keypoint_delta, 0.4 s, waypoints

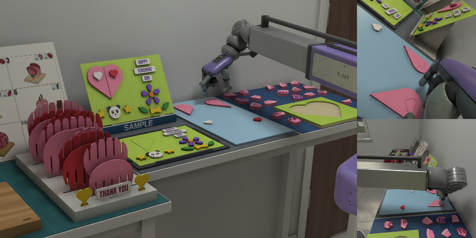R 135 569 1909, 0 100 0, -88 0 -47, 31, tips 15 13 109, 15 82 110, 6 36 86, -8 31 78, -18 32 70. Base. Camera 601, 1 33 95, 100 -2 0

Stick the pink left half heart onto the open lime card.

R499528500496501497504501502t500500500i501499499m500500500r499500500l501500501 B500500500
